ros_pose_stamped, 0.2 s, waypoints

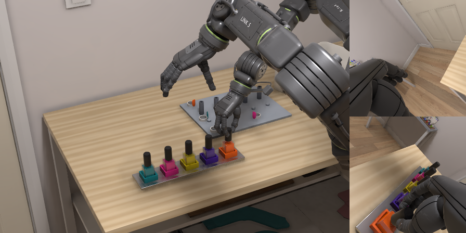R 447 -130 92, -1 -1 -100, 56 83 -1, 13, tips 11 26 104, 20 50 105, 4 53 104, -8 36 47, -18 35 43. L 433 217 412, 0 0 -100, -93 -38 0, 81, tips 13 10 103, 18 -89 104, 3 -90 105, -11 -90 102, -24 -88 86. Base. Camera 34 1256 993, 33 -80 -51, -93 -36 -4
right_pose: {position: {x: 0.4473, y: -0.1304, z: 0.0920}, orientation: {x: -0.294, y: -0.956, z: 0.005, w: 0.004}}
right_gripper: {position: 0.0133}
right_thumb: {thumb_x: 0.0115, thumb_y: 0.0257, thumb_z: 0.1042}
right_index: {index_x: 0.0198, index_y: 0.0503, index_z: 0.1052}
right_middle: {middle_x: 0.0044, middle_y: 0.0529, middle_z: 0.1043}
right_ring: {ring_x: -0.0082, ring_y: 0.0356, ring_z: 0.0471}
right_little: {little_x: -0.0182, little_y: 0.0346, little_z: 0.0427}
left_pose: {position: {x: 0.4333, y: 0.2174, z: 0.4116}, orientation: {x: 0.831, y: -0.557, z: -0.001, w: 0.000}}
left_gripper: {position: 0.0806}
left_thumb: {thumb_x: 0.0127, thumb_y: 0.0103, thumb_z: 0.1033}
left_index: {index_x: 0.0177, index_y: -0.0890, index_z: 0.1042}
left_middle: {middle_x: 0.0033, middle_y: -0.0895, middle_z: 0.1052}
left_ring: {ring_x: -0.0105, ring_y: -0.0901, ring_z: 0.1021}
left_little: {little_x: -0.0237, little_y: -0.0879, little_z: 0.0857}
base: {forward: 0.0000, left: 0.0000, turn_left: 0.000}

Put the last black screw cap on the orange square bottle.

right_pose: {position: {x: 0.4488, y: -0.1296, z: 0.0906}, orientation: {x: -0.511, y: -0.859, z: 0.004, w: 0.001}}
right_gripper: {position: 0.0001}
right_thumb: {thumb_x: 0.0139, thumb_y: 0.0393, thumb_z: 0.1002}
right_index: {index_x: 0.0190, index_y: 0.0445, index_z: 0.1033}
right_middle: {middle_x: 0.0045, middle_y: 0.0474, middle_z: 0.1028}
right_ring: {ring_x: -0.0084, ring_y: 0.0349, ring_z: 0.0477}
right_little: {little_x: -0.0177, little_y: 0.0341, little_z: 0.0432}
left_pose: {position: {x: 0.4331, y: 0.2164, z: 0.4122}, orientation: {x: 0.831, y: -0.557, z: -0.001, w: 0.000}}
